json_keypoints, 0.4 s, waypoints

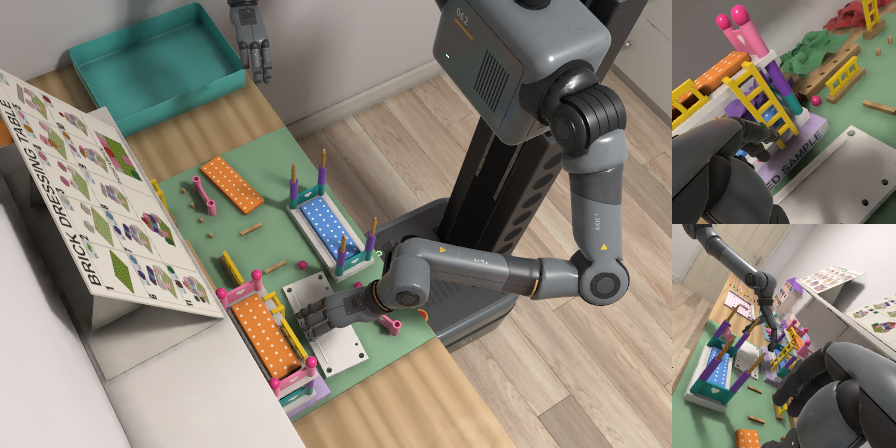R 427 -316 247, 11 33 -94, 27 90 35, 34, tips 17 21 124, 26 72 125, 6 72 125, -13 40 67. L 514 203 90, -2 -13 -99, -96 27 -2, 96, tips 17 6 123, 31 -124 115, 6 -115 123, -18 -110 120. Base. Camera 860 647 1415, -29 -41 -86, -87 49 6
{"right": {"points": [414.1, -356.1, 359.2, 419.8, -340.6, 237.3, 434.4, -292.3, 256.1], "thumb": [16.7, 21.4, 123.9], "index": [25.8, 71.8, 125.0], "middle": [5.6, 71.8, 125.0], "ring": [-13.1, 40.1, 66.8]}, "left": {"points": [515.9, 217.8, 209.1, 457.8, 218.1, 89.1, 569.6, 187.2, 91.0], "thumb": [17.0, 6.2, 123.5], "index": [31.0, -123.5, 114.5], "middle": [5.6, -115.3, 123.5], "ring": [-18.3, -109.7, 120.1]}, "base": [0.0, 0.0, 0.000]}

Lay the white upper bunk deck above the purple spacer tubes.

{"right": {"points": [414.1, -356.1, 359.2, 419.8, -340.6, 237.4, 434.4, -292.3, 256.1], "thumb": [16.8, 21.3, 123.9], "index": [25.8, 71.9, 125.0], "middle": [5.6, 72.2, 125.0], "ring": [-13.2, 40.0, 66.1]}, "left": {"points": [520.7, 187.7, 163.3, 462.6, 187.5, 43.3, 574.7, 157.5, 45.2], "thumb": [16.9, 6.0, 123.5], "index": [31.2, -123.8, 114.6], "middle": [5.6, -115.7, 122.8], "ring": [-17.8, -110.0, 120.0]}}
